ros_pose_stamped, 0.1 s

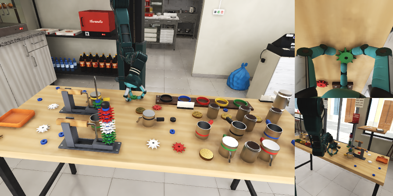R 455 229 -1, -1 0 -100, -96 30 1, 46, tips 0 -31 137, 27 16 137, -27 16 137. Base. Camera 1271 542 521, -83 -23 -51, -28 96 3
pose: {position: {x: 0.4554, y: 0.2286, z: -0.0011}, orientation: {x: 0.593, y: -0.805, z: -0.002, w: 0.003}}
gripper: {position: 0.0458}
thumb: {thumb_x: 0.0000, thumb_y: -0.0307, thumb_z: 0.1370}
index: {index_x: 0.0273, index_y: 0.0157, index_z: 0.1371}
middle: {middle_x: -0.0272, middle_y: 0.0157, middle_z: 0.1370}
base: {forward: 0.0000, left: 0.0000, turn_left: 0.000}

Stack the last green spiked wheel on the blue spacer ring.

pose: {position: {x: 0.4553, y: 0.2285, z: -0.0017}, orientation: {x: 0.593, y: -0.805, z: -0.002, w: 0.003}}
gripper: {position: 0.0375}
thumb: {thumb_x: 0.0000, thumb_y: -0.0274, thumb_z: 0.1367}
index: {index_x: 0.0223, index_y: 0.0130, index_z: 0.1365}
middle: {middle_x: -0.0222, middle_y: 0.0129, middle_z: 0.1365}
